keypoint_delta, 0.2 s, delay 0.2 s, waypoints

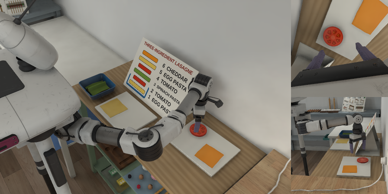R 234 899 872, 0 100 1, -9 1 -100, 98. Camera 1848, 0 65 76, 100 0 0

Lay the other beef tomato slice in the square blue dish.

R519500510508500499496500501
